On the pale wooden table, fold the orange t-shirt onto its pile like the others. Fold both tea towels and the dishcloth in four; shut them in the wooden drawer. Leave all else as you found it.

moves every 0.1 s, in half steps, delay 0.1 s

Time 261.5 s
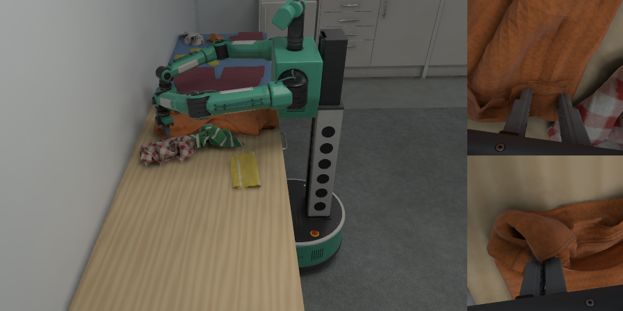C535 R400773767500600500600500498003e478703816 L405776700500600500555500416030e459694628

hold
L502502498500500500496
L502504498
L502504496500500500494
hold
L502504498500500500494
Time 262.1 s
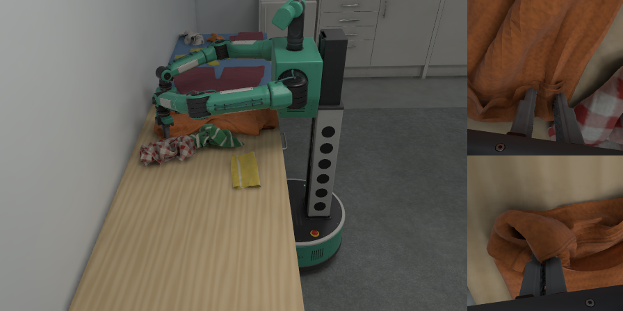C535 R400773767500600500600500498003e478703816 L405776700499600500555500416021e459694628

hold
L504504499500500500495
hold
L502504496500500498496
hold
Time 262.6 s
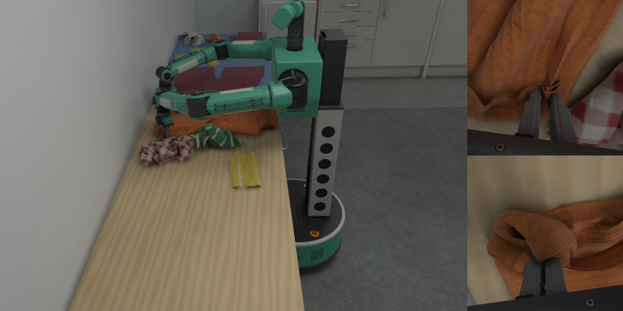C535 R400773767500600500600500498003e478703816 L405776700499600500555501416011e459694628

hold
hold
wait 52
R502484498500504500500 L502492496498496500500
R502468500500508500500 L502476496498494500500
R502452502500512500500 L502456496500494500500
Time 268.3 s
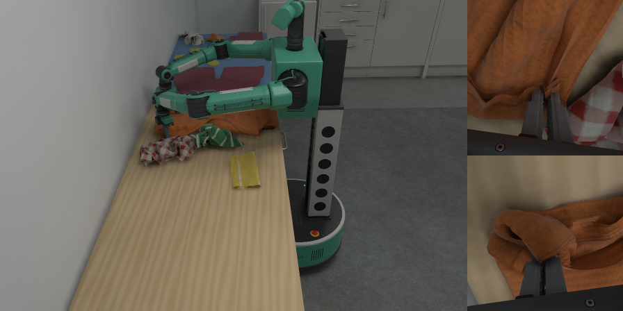C535 R400771767500600500600500496003e478703817 L405775700500600499556500417006e459694628

R504444502500516500500 L501442496500492500500
R503442504500518500500 L499436494500490500500
R503446508500520500500 L497440492500490500500
R501452508500524502500 L497450494500488502500
R501464510499526504500 L495460493500488502500
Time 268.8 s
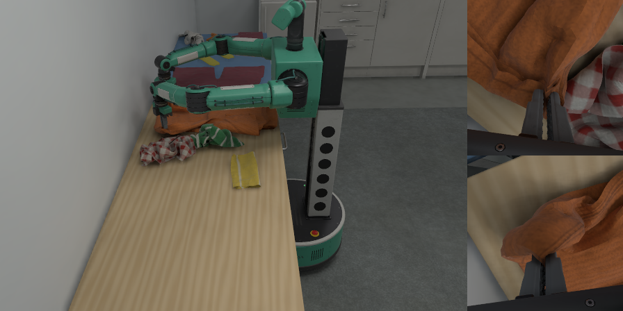C535 R400757769500600500598500479003e478697819 L404761699500600499562500422006e459686626

R498470516499528504500 L493466493501488504500
R495470520499530504500e503484506 L489466493501488504500
R493472523498530504500 L487468492501488504500
R492472527498530504500 L485468490501486504500
R490472533499532504500 L483468490499486506500
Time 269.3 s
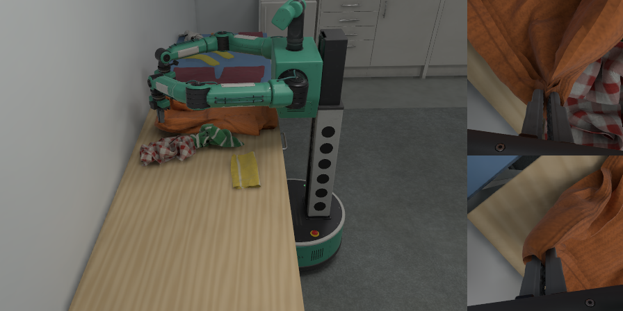C535 R398750774496600499589503454003e480693822 L401752697496600500571503430006e459681624

R489470535499532504500 L481466490499486506500
R489472537499530504500 L481468488501488504500
R489474539499528504500 L481470488501488504500
R492478533499524504500 L483474488501490504500
R495484522499516504500 L489482493500494502500
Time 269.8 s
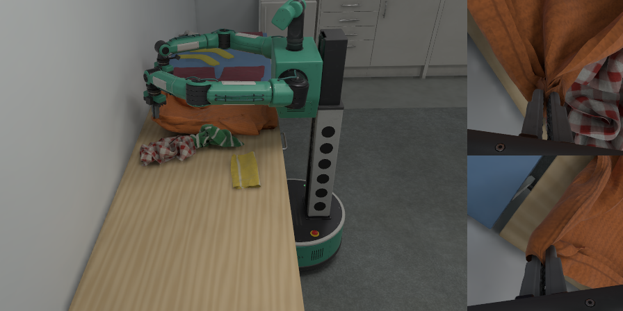C535 R395743785492600500572506431003e483691826 L396744695492600500579506439006e460677624

R497490510500508502500 L495490495500496502500
hold
hold
hold
hold
hold
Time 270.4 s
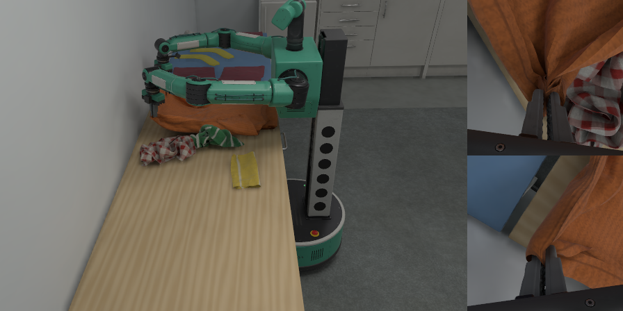C535 R394742787491600500569506428003e483691827 L394743694491600499580507441006e460676624

hold
R502496496
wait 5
R504492502502494500500 L504492497500496500500
R507486509502486500500 L505484495502492500500
R508480517502480500500 L505478493502488500500
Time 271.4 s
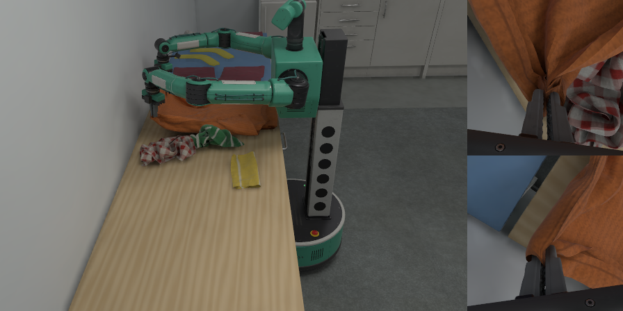C535 R394741787491600500570506429003e483690827 L394742694491600499581507442006e460676624

R509476521502474500500e503486506 L507474491502484500500
R509476521504472501500 L509472491502482500500
R509476521504472501500 L507472491502482498500
R509474521504472501500 L507472493502484498500
R509476523504472501500 L507476493502484500500
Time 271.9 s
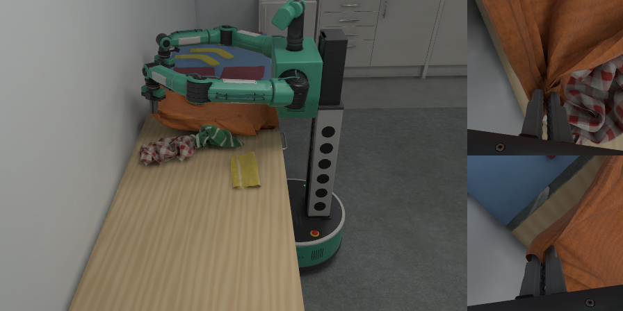C535 R396736792491600500584508447003e486687830 L396736693491600500588508454006e461673621

R508480517502478500500 L507480493502486500500
R507484511502484500500 L505484493500490500500
hold
hold
hold
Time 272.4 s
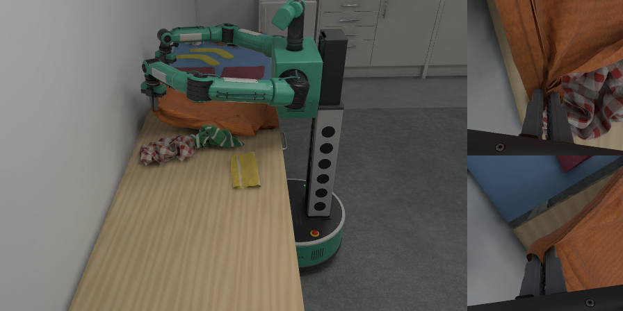C535 R397732796491600500592508463003e488686832 L396732692491600500593508463006e461670620

hold
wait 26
R492506501500504502500 L494508497500498502500
R482516502499508504500 L488518498499496504500
R474530501499510504500 L482532502501494506500
R470538500499512506500 L475538503501494508500
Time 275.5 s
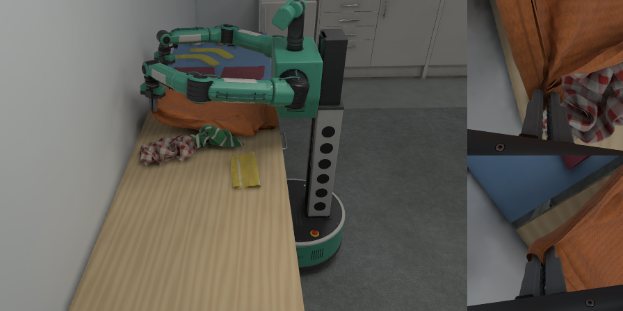C535 R394734797490599500591509460003e487687831 L395734692490599500593510465006e461672621

R470542500501514508500 L475542503501494508500e493518521
R469542502501516508500 L477544505501492508500e493522523
R472542500499516508500 L479542505501492508500
R472544500499516508500 L481546504501494506500
R474544499499514510500e486518482 L483546504501494506500
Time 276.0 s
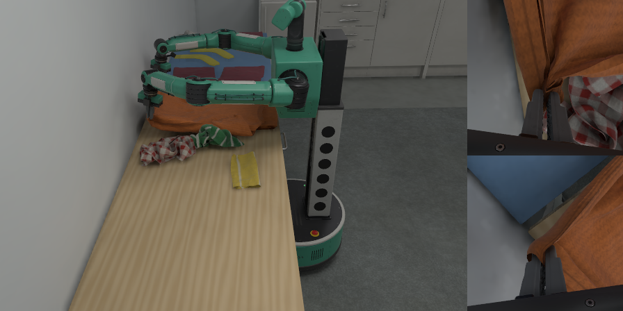C535 R386746797484599501584514448003e484692827 L388746694483599501594516471006e460677624

R476546497499512510500 L483546504501492506500
R480546499497512508500 L485544504501494506500
R482548500497512508500 L485544504501494506500
R482546498499514508500 L487544504501494506500
R484544496499512508500 L489542505501494506500
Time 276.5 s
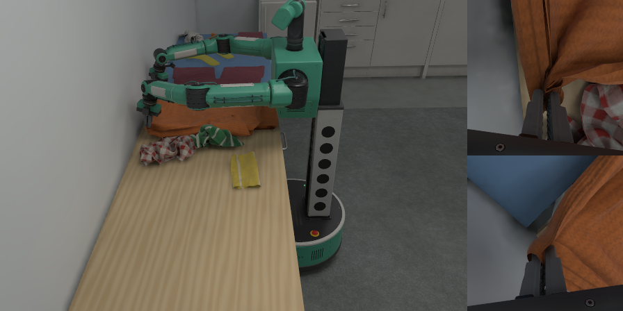C535 R379759797477597500577519439003e482698824 L383759696478598501595521477006e459684629

R488534496499508508500 L494534503501496504500
R492524499499506506500 L496522499
R496510499500504502500 L500508500500498502500
hold
L502498498
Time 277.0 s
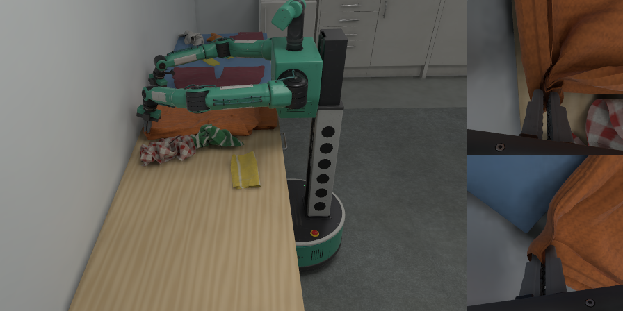C535 R376767797473596501572521434003e481703822 L382766697476597500595524480006e458689631

hold
hold
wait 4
R503484494500506502500
R503472490498510502500
R502458484494516501500
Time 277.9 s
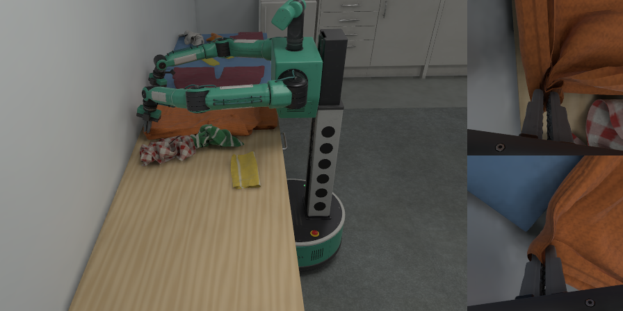C535 R377765797472596501570521432003e481702822 L381766697476597500595524480006e458689631

R501452476494520501500e491480491
R502450468494522503500e493478493
R503456462494520503500e489486489
R501462458494520501500e488490482
R500468452494520501500e485490478
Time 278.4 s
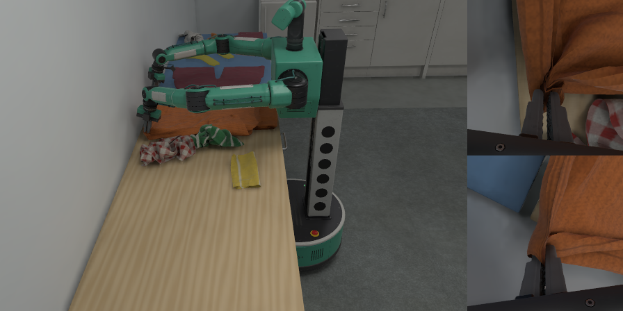C535 R377754789471596501556518419003e481697822 L381766697476597500595524480006e458689631

R501474448494520501500e483490476
R501480446494520501500
R501486444492520501500
R501494444494520501500
R501502446494518501500
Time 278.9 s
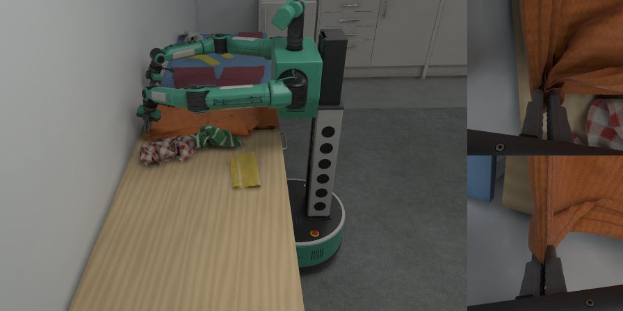C535 R376749775470595500540513409003e477695817 L381766697476597500595524480006e458689631

R501506444494518503500
R501512446494520503500
R500516450494520501500
R500524450494520501500
R500530454494520503500
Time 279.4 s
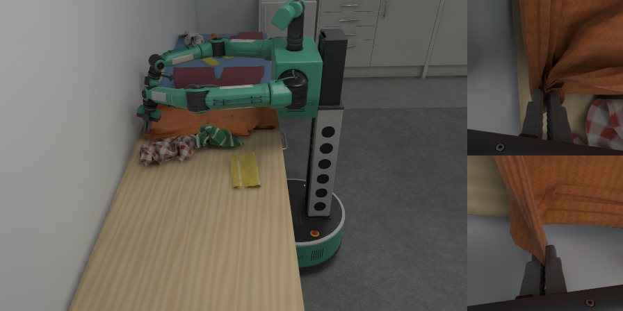C535 R375753762468595500523508403003e473698811 L381766697476597500595524480006e458689631

R501536460494520503500
R500538466494520501500e488518468
R502544470494520501500
R501544476494520503500
R502536484494516501500
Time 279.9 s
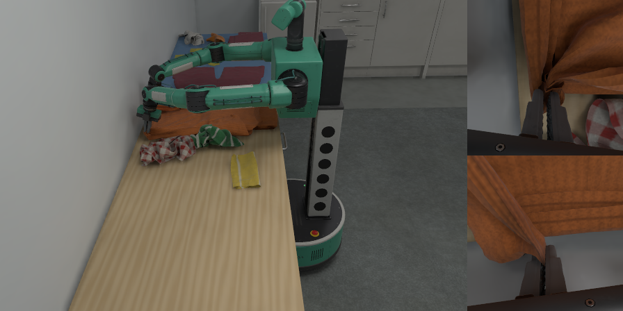C535 R375764752466594501504503400003e471703804 L381766697476597500595524480006e458689631

R501524490496512501500
R502512496
hold
hold
hold
R502500498500500500511
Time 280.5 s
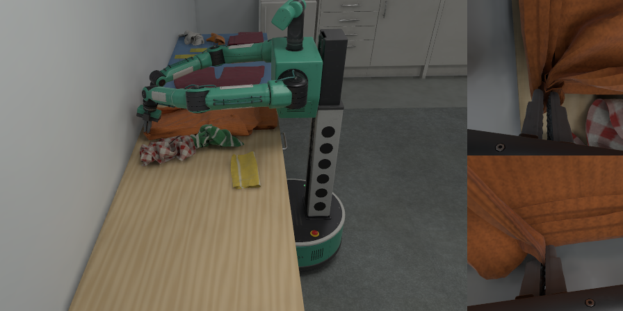C535 R375769750465594501497500400003e471707802 L381766697476597500595524480006e458689631

R504502497500500498525
R505504495
R505504495
hold
hold
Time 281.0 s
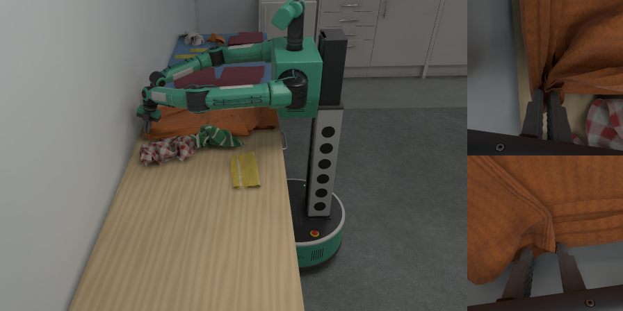C535 R375770749466594501497500400028e471707801 L381766697476597500595524480006e458689631

hold
hold
hold
R502498500
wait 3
R504480501500500500503
R506462501498500498506
R510442499499500496500
R514430500501498496505e497464506
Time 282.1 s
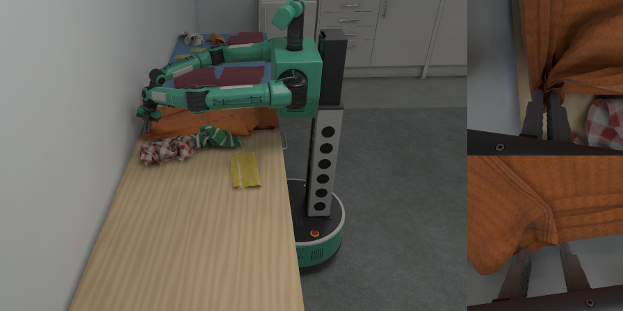C535 R376765750467594500497500400034e471706802 L381766697476597500595524480006e458689631

R522424503501498494500
R529428510499500490506
R538440519500500488500
R545448530500500488504
R550452535500500488500
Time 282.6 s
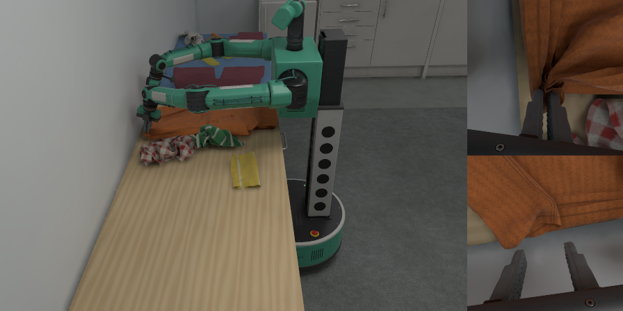C535 R383748753475597500498500400049e472697807 L381766697476597500595524480006e458689631

R552454537499500490504
R556458535501500490500
R556460535501500490503e521480537
R556460533499500490500e523478537
R556460533499500490505
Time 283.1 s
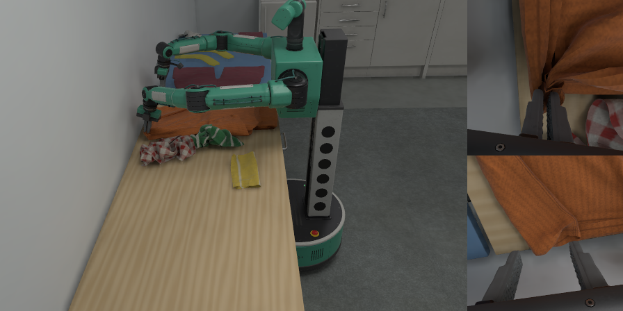C535 R397737763484599500497500400056e478692819 L381766697476597500595524480006e458688631

R560460532500500488500
R561460530501500490506
R561462526501500492500
R564464522501500494505
R566464519501500494500
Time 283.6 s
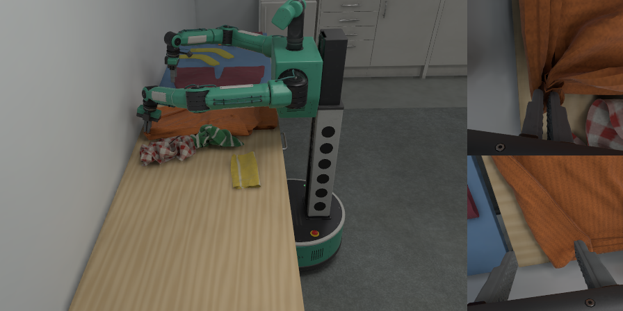C535 R413727771492600500497500400072e486688830 L381766697476597500595524480006e458688631

R566464517501500494506
R568466517e530486530 Le499504506
R569468515499500496505e531486528
R569470513499500494500e533490528
R569470511501500494505
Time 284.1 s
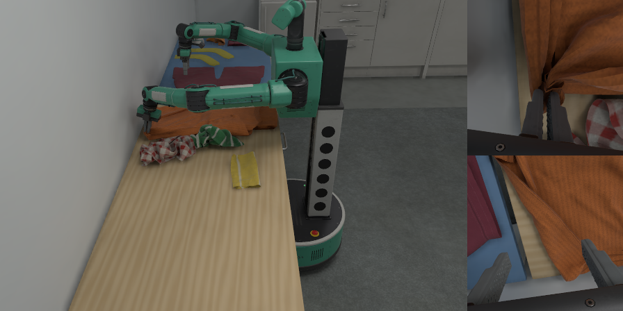C535 R431718776496600500497500400083e496685840 L381766697476597500595524480006e458688631

R571474509501498494500
R570474507
R556480505501500496500
R540486501
R520492499
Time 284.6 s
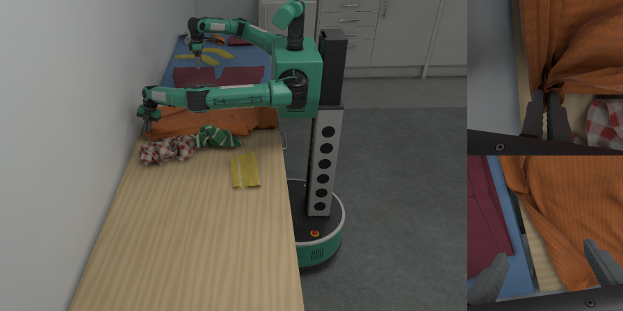C535 R447712778499600500498500400088e505683846 L382766697476597500595524480006e458688631

R506496499500500498503
hold
R502498496500500500500
hold
R502498498
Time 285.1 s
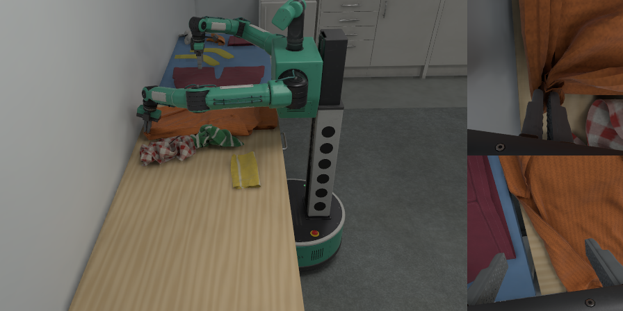C535 R449712778500600500498500400091e506683847 L381766697476597500595524480006e458689632

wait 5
R502498496
hold
R502498496
hold
hold
L502486500502496500500
L503474504504492502500
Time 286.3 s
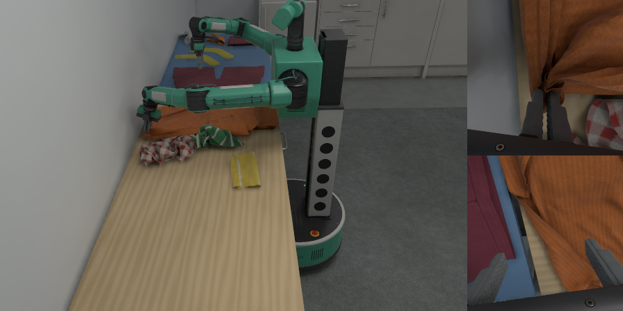C535 R449712778500600500498500400091e506683847 L381766697476597500595524480006e458688631

L502462512504488502500
L503458521504486502500
L502458531506484503500
L504464535506484503500
L503474539506484503500
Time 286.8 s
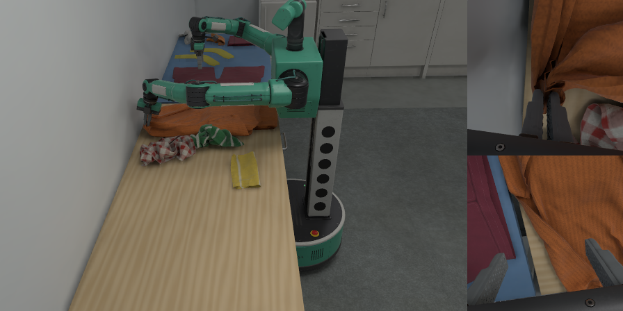C535 R449712778500600500498500400091e506683847 L382757702474597501596526492006e458684633

L502482545505484505500
L502490547505486505500
L502496549506486503500
L504506547506486503500
L504514545504486502500
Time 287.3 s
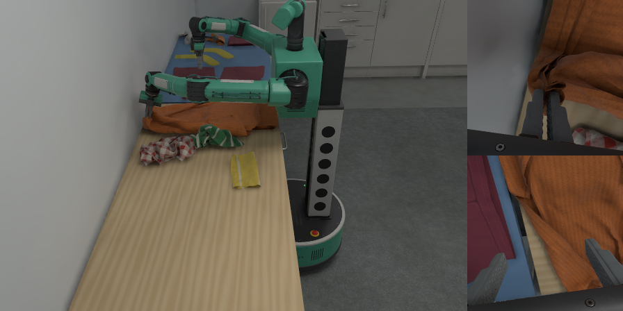C535 R449712778500600500498500400091e506683847 L382753714471596502595529507006e458683643

L503522541503486504500
L503528539505486505500
L502532533506486503500
L502536529506486503500
L503540525503486504500
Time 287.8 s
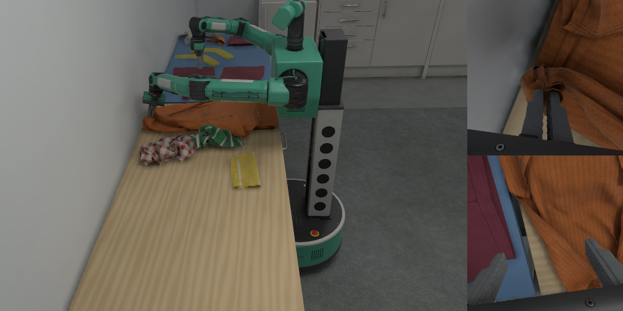C535 R449712778500600500498500400091e506683847 L382760725468595502593531521006e459688655

L502542518503486504500
L503532510504490502500
L503524504504494501500
L502510500502496500500
L502502498
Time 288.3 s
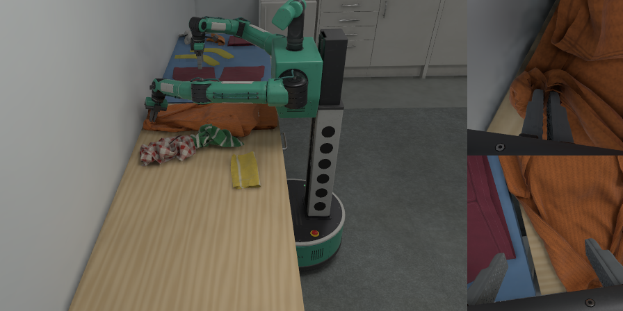C535 R449712778500600500498500400091e506683847 L382770730466594501590532531006e460695661

hold
hold
hold
L502496498500500502509
L500496498500500502524
L500496498
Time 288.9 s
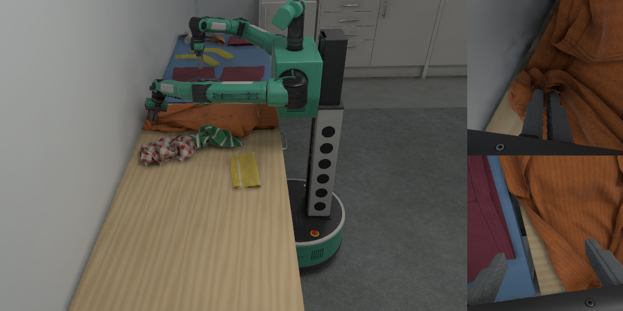C535 R449712778500600500498500400091e506683847 L382770730466594501589532532007e461695661

L500496500
hold
hold
hold
L502480502500504498503
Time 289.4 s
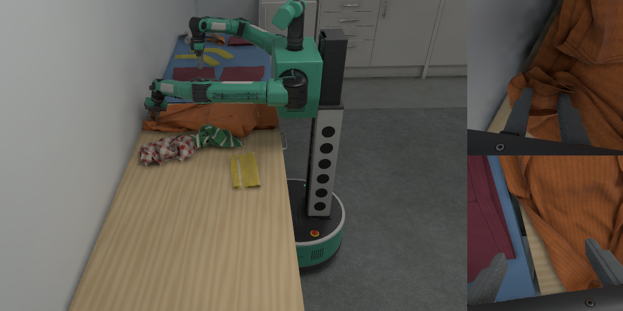C535 R449712778500600500498500400091e506683847 L381770731466594501589532532030e461695662

L501460506498506498505
L503438506496510498500
L506428503497512496500
L504434499497516494500
L506450497495522493500
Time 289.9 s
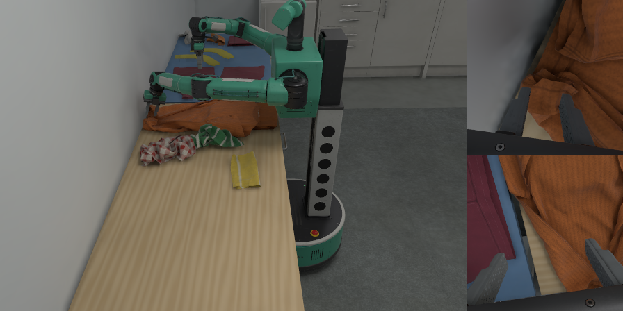C535 R449712778500600500498500400091e506683847 L381759732468595501592531525035e461689663

L513464494493528493500
L517468490493530495503
L522468487495532495500
L526466485495532493500
L532466484493530493500
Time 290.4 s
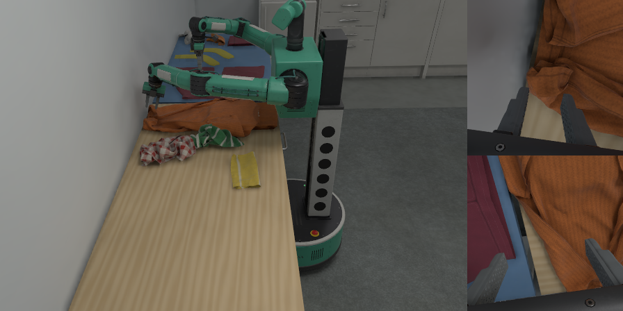C535 R449712778500600500498500400091e505683847 L384749731474597503597526499038e460683659

L535466482493530493500
L537466481493532493500
L537464479495532493500
L541466477495530493500
L541466477493530493500
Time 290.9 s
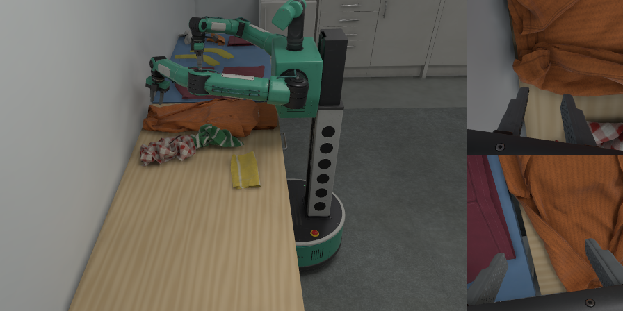C535 R449712778500600500498500400091e506683847 L393740726481598504593519469038e459677649

L541468477493532491500
L541470479493530491503
L539472479493530493500
L539474479493532493500
L539476481495532493500
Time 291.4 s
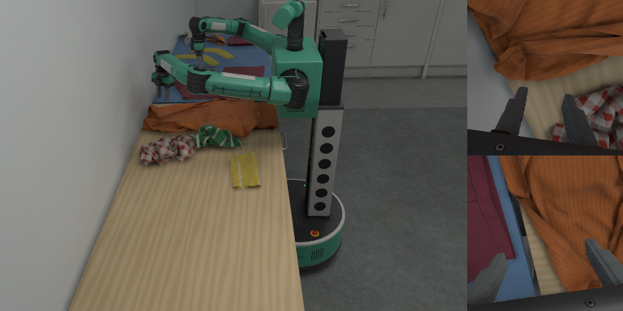C535 R449712778500600500498500400091e506683847 L403732721488599502582510443041e459672640

L537476481497530496504
L539476481498532498500e503484474
L539478481498532498503
L539480481499532496500
L539480481499532496503
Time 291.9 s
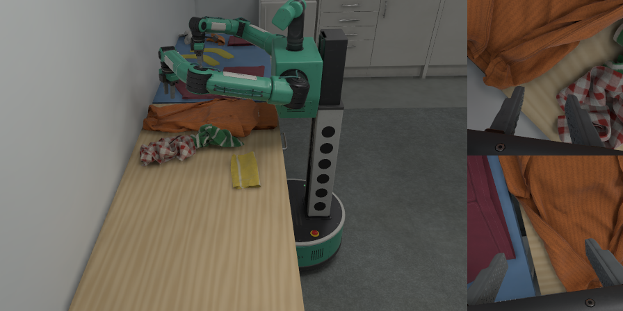C535 R449712778500600500498500400091e506683847 L413726716492600501561506421048e460667632

L539480483499532496500
L539480481498532498500
L541482481498532498500
L541482481499532496505
L543484481499532496500
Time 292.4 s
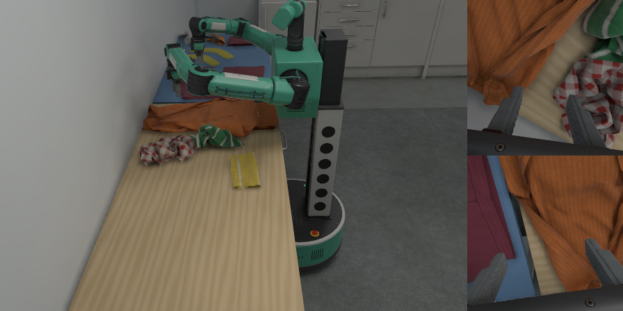C535 R449712778500600500498500400091e506683847 L423721711496600502535503406051e462665624

L541486479498532498503
L543486479498532498500
L541486481499530496500
L534490486498526498500
L524494489498518498500
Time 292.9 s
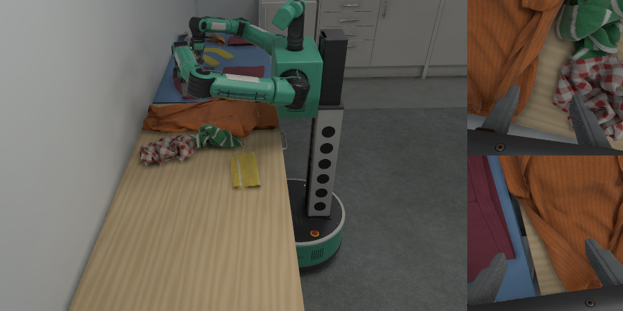C535 R449712778500600500498500400091e506683847 L434717707499600501506501400059e463665617

hold
L504498497
L502498498500500500500
hold
L502498498
B493497500
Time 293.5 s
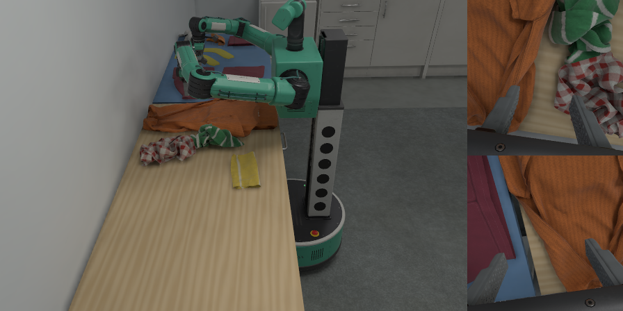C535 R449712778500600500498500400091e506683847 L437717705500600500497500400059e464664616

B481493500
B468488500
B457484500
B449481501
B444480501
